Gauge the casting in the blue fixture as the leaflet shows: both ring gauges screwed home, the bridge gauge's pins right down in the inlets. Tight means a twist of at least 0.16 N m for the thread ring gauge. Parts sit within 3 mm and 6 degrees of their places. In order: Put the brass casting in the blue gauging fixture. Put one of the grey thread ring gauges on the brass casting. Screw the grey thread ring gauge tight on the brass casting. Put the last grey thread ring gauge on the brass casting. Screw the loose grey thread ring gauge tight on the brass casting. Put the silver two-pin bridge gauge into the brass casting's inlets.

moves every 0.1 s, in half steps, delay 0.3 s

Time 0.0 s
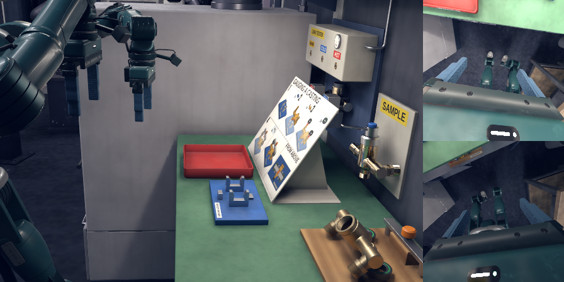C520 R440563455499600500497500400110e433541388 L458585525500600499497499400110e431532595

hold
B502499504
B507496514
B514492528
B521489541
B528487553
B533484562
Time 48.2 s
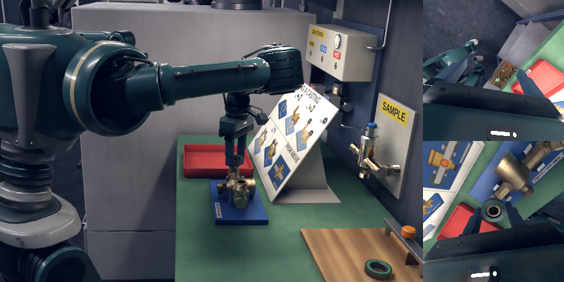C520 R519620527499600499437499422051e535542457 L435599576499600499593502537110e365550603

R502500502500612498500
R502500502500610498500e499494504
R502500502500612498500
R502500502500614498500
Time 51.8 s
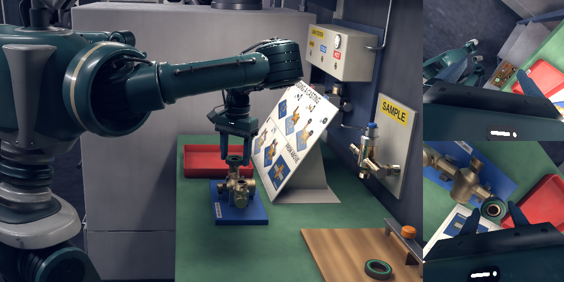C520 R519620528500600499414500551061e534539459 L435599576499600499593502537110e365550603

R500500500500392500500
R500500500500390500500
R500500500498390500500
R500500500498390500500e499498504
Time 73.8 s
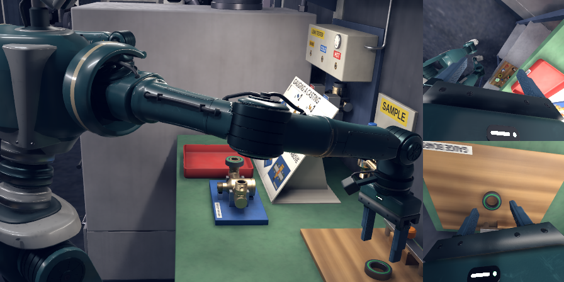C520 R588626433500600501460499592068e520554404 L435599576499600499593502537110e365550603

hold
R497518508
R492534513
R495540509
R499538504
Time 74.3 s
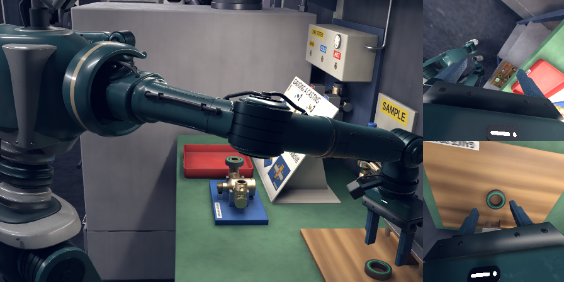C520 R589626432500600500458500591068e521554405 L435599576499600499593502537110e365550603

R500532500
R500526500
R500516500
R500510500
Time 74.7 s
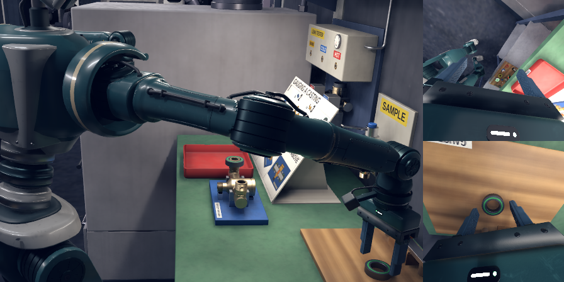C520 R588634434500600500458500591068e522554407 L435599576499600499593502537110e365550603

hold
hold
R500500500500500500460
R500500500500500500460
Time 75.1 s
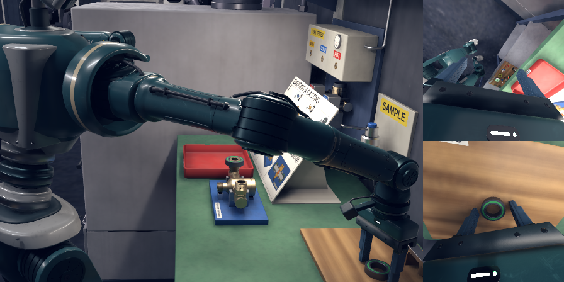C520 R588638434500600500458500591068e523554408 L435599576499600499593502537110e365550603

R500500500500500500460
R500500500500500500460
R500500500500500500490
R500500500500500500490
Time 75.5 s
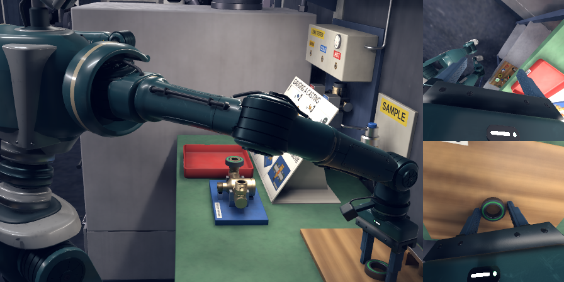C520 R588638434500600500458500591054e523554408 L435599576499600499593502537110e365550603

R500494500500500500490
R500472500
R495448505500498500500
R475436523500488500500
R454438540500476500500
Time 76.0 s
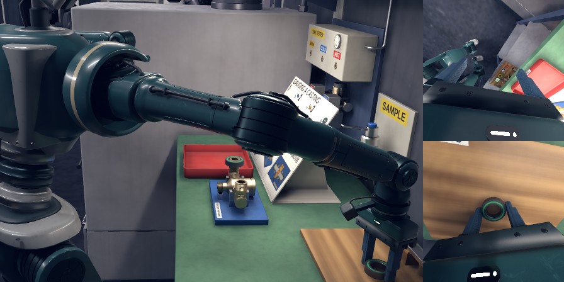C520 R588637434500600500458500591051e523554408 L435599576498600499593502537110e365550603

R438450554500468500500
R431464559500464502500
R431470561500462502500
R429472563500462502500
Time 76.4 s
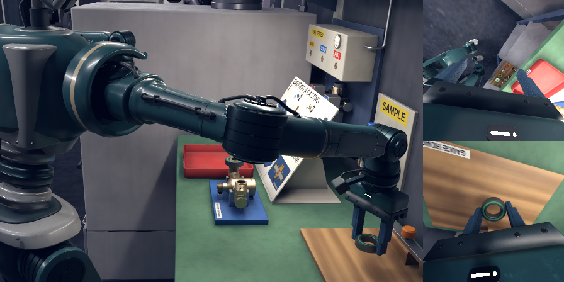C520 R581624440501600500447500585051e518555402 L435599576498600499593502537110e365550603

R428472565500462500500
R426472564500462500500
R429474563500464502500
R426476564500462502500
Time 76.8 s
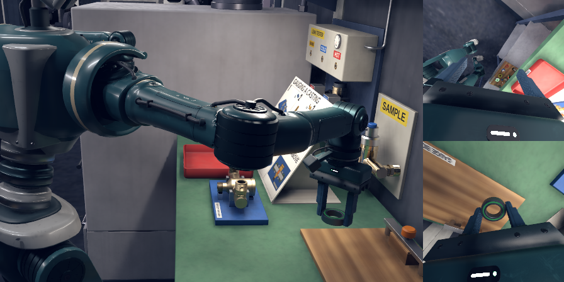C520 R566618453500600500426500567051e515556398 L435599576498600499593502537110e365550603

R428478565500462502500
R428480565500462500500
R426484564502462500500
R426490564502462502500
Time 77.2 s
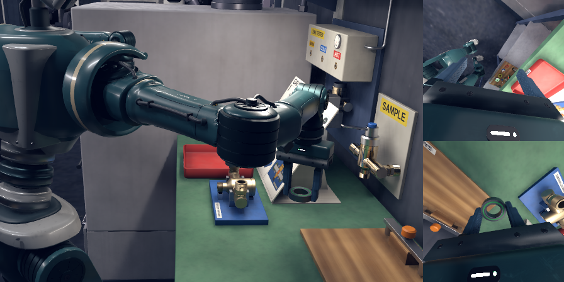C520 R552613465501600500412501547051e516555399 L435599576498600499593502537110e365550603

R426498566500462502500
R428504565500464500500
R438506556500470500500e529480549 Le500500498
R452506542500476500500e522480542
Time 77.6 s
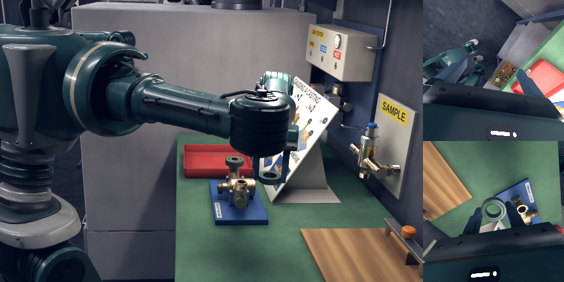C520 R534610480500600500401500517051e520553404 L435599576498600499593502537110e365550603

R474502525502486500500
hold
hold
hold
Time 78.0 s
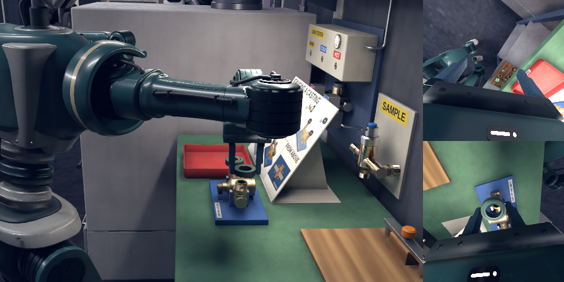C520 R523611490500600500400500497051e527549415 L435599576499600499593502537110e365550603

R498514500498500502500
R496528501495500503500
R498528500497500504500
R500518500
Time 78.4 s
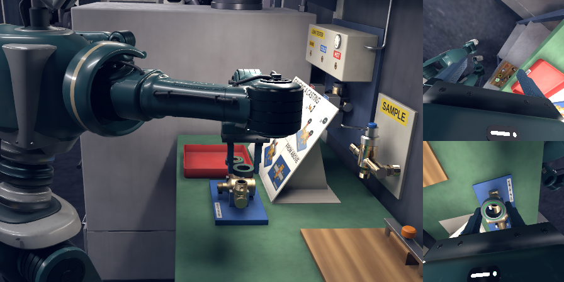C520 R522611491500600501400500495051e527549416 L435599576499600499593502537110e365550603

R500516500
R498514500
R500512500
R500510502500508500500
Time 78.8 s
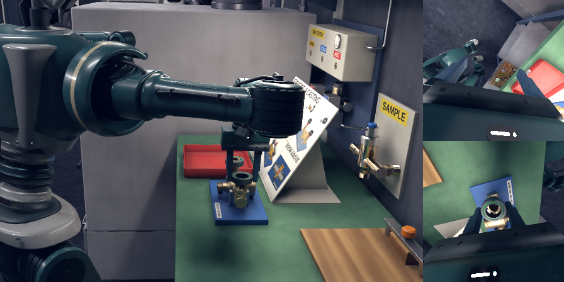C520 R521616491498600499400498495051e528550417 L435599576499600499593502537110e365550603

R500504502500544500500
R500504502498582500500
R500504500498602500500
R500504500500606500500e498498502
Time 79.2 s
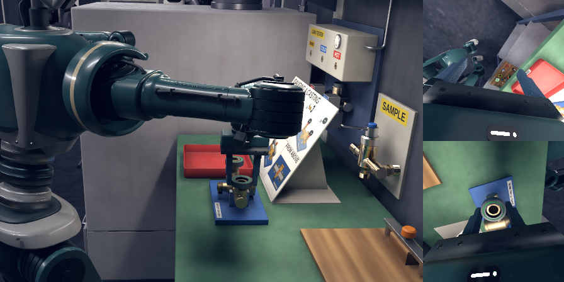C520 R521619491498600499400498501051e528550417 L434599576499600499593502537110e365550603

R500504500500608500500
R500504500498608500500
R500504500498608500500
R500504500498606500500
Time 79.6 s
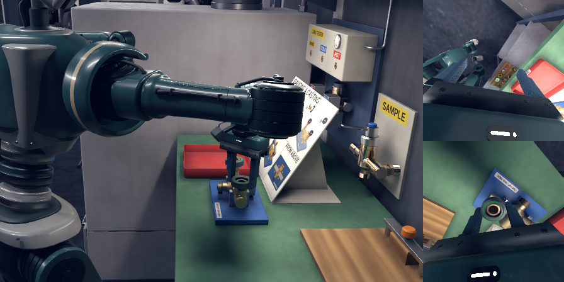C520 R521619491498600499427499568051e528550417 L434599576499600499593502537110e365550603

R500502500498606500500
R500502500496608499500e501496506
R500502500496606499500
R500502500496606499500
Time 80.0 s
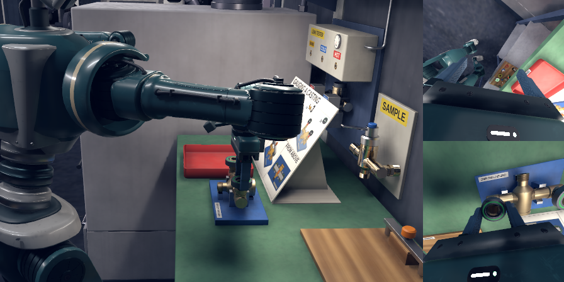C520 R521619491498600500497500600051e528551417 L434599576499600499593502537110e365550603

R500502500496606499500
R500502500498600500500
R500502500498564500500
R500502500498526502500
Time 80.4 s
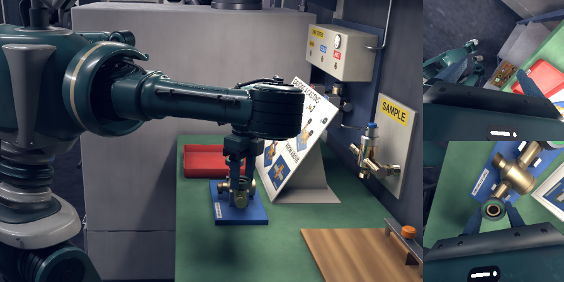C520 R521619490498600499568502573051e528551417 L435599576499600499593502537110e365550603

hold
hold
R500502500500500502514
R500502500500500502510
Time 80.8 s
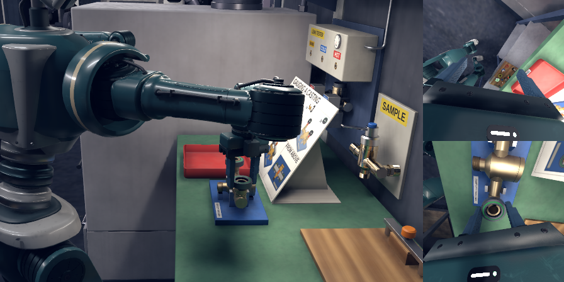C520 R521619490498600499591502542051e528551417 L434599576499600499593502537110e365550603

hold
hold
R500500500500492500500
R500500500500454500500e501492504 Le500500498
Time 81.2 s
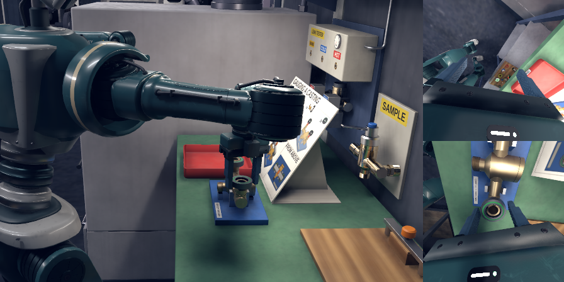C520 R521619490498600499591502542061e528551417 L435599576499600499593502537110e365550603

R500500500500414500500
R500500502502394500500
R500500500502390500500
R500500500502388500500
